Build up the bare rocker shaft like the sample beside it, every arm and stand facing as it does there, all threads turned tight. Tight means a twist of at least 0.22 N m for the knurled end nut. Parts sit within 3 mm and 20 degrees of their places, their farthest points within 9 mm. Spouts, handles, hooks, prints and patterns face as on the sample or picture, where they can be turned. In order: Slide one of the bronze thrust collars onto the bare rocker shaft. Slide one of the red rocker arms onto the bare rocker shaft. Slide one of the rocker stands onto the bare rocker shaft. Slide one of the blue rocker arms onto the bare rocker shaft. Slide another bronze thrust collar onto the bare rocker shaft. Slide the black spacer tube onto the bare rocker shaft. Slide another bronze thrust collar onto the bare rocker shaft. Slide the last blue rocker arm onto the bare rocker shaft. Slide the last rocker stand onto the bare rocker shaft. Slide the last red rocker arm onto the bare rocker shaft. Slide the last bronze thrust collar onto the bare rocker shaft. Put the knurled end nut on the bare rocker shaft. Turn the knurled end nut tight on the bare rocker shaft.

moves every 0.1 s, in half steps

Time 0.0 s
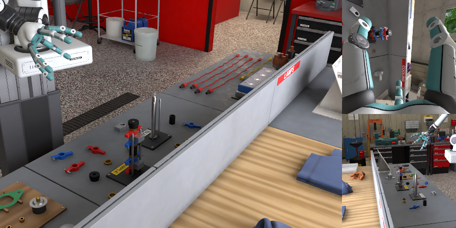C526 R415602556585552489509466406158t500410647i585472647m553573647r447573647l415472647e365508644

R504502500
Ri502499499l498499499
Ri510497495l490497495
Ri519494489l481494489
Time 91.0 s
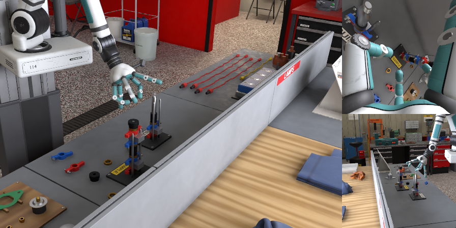C526 R471655591552576461449491414070t500467634i613464629m539554647r483524632l387463629e400516628

R480458405506512500500m493490500
R479464402506512502500m494491500
R477468402505512504500t500500501m494491500
R474474400504510506500t500496505m494491500
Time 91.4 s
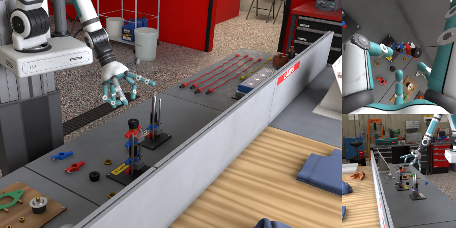C526 R465647569547579461442494419061t500467634i613464629m531543647r483524632l387463629e390513623

R472480400506508507500t500495505m493490498
R470486399507508509500t500496504m493490494
R467492400507506511500m493491491
R468500404506504513500m494492490
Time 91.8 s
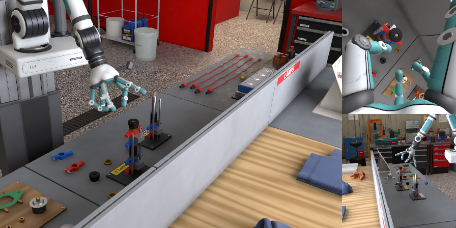C526 R457644547540584463439495421054t500462639i613464629m522531639r483524632l387463629e387513617

R470508410506504513500m494492491
R470516410508502514500m497496495
R470526405510500514500m498496498
R473540407511498517500t500507496i499500501m499498499r502497499l501500501
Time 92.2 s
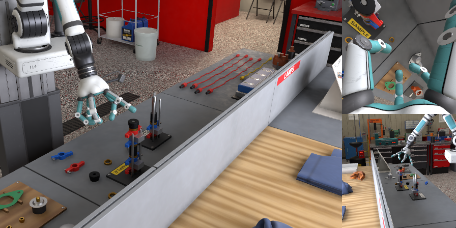C526 R449648527531590470439494421049t500462639i613464629m518524633r483524632l387463629e389517605

R478552411513498518500t500503496i500500499m499499499r500500501l501500500
R487568422514494518500t500505494m499499500l501500500
R495584438514490520500t500504497m499499500r500499500l500500499
R509596459514486520500t500508496i500499500m496495497r503495497l502501502
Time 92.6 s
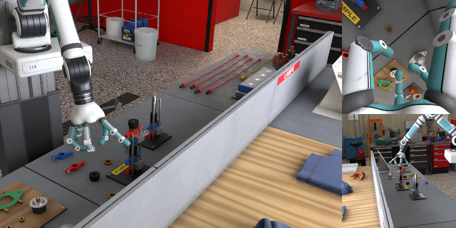C526 R446665512518597482445495416043t500469633i609465633m517523633r483523633l388464629e396530587

R525600479514482518500t500501499i503499497m500501500r499500500l499500499
R537600499514480518500m500499500r500501500
R544598512514478518500t500499500i504499496m502502501r498503501l498499499
R545590521511478517500t500501500m501501501l499500500
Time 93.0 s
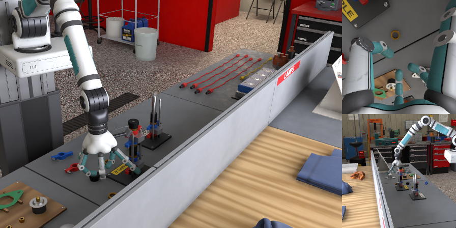C526 R454686512506600495460498408042t500470632i610464632m517522632r483523632l387463628e408550575

R542580524508480514500
R533562521507484509500l501500501
R518544513504490506500
R508524507501496503500
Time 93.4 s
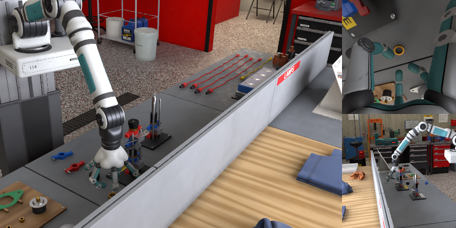C526 R459699516500600500470500405042t500471632i610464632m517523633r483524632l387463629e416563572

R503508503
R502500501500500500500
R502500501
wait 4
R501500503
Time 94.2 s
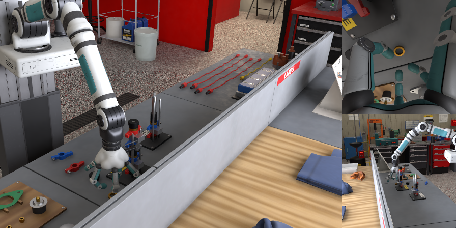C526 R459699516500600500470500405042t500471632i610464632m517523633r483524632l387463629e416564572

hold
R502500501
hold
R502504501
R502516501
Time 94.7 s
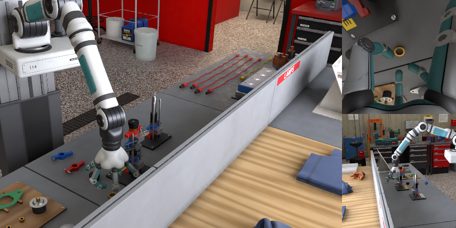C526 R459699516500600500470500405042t500471632i610464632m517523633r483524632l387463629e416564572

R502530501
R502544501
R503546499
R502538501
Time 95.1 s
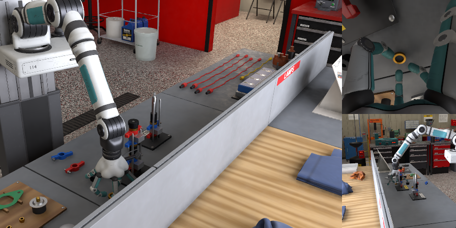C526 R459708516500600500470500405042t500471632i610464632m517523633r483524632l387463629e417570570

R502526501
R502520501
R502518501
hold
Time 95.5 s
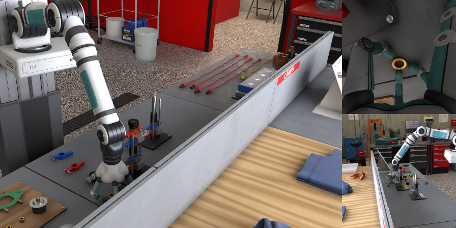C526 R459712516500600500470500405041t500471632i610464632m516523632r483523632l387463629e418574570

R502506501
Rm501501501r500500501
Rt500499501
Rt500502501i503499497m499499501r501499501
Rt500505501m498497501r503497501
hold
Rt500504500m497496500r503496500
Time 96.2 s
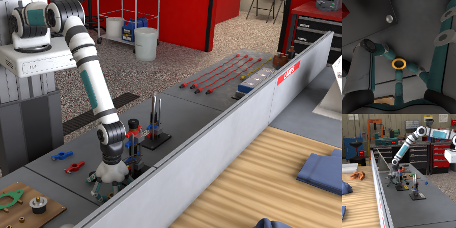C526 R459712516500600500470500405035t500476632i611464631m515521632r485521632l387463629e418574570

Rt500504500m497496500r503496500
Rm497496500r503496500
Rt500498501m500500501r502496501
Rt500500499i502499498m500499499r500500499
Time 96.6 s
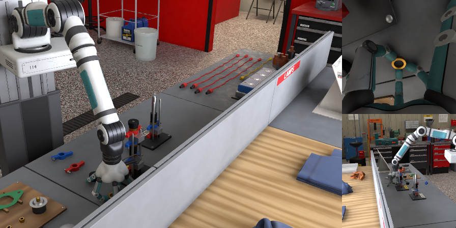C526 R459712516500600500470500405028t500477632i611464631m513517632r487517633l387463629e418574570

Rt500503498i499500500m499498498r501499498l503501502
R501506503t500505497i495501504m498498498r501498498l507502506
Rt500504498i493502506l506502505
Ri493502506m498497499r502497499l506502505
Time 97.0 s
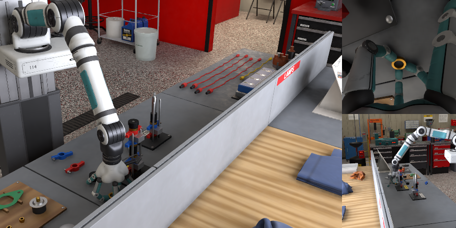C526 R459712516500600500470500405027t500479631i608465634m513517631r487518632l391464633e418574570

Ri493502506l506502505
hold
hold
R500492500i493502505l506502505
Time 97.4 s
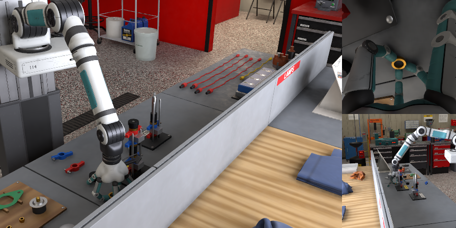C526 R459711516501600500470501405027t500479631i606465635m513517632r487517632l393465634e418574569

R498476499
R493454491497504501500l506502505
R484436481496506499500
R471422470495510496500
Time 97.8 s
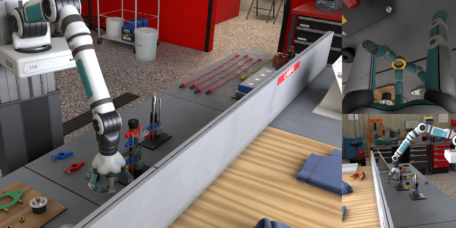C526 R456700513501600498467499406027t500479631i596469643m513517632r487517632l400467640e415566571

R462418464495514496500
R459414467494516498500
R460410476496514499500
R462406492496510499500
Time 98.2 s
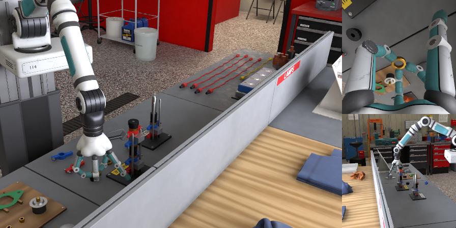C526 R447680506504600494456497410027t500479631i595469643m513517632r487517632l401468641e406551573

R469406510496508499500
R479410533496506499500
R491416552
R504426570500498500500
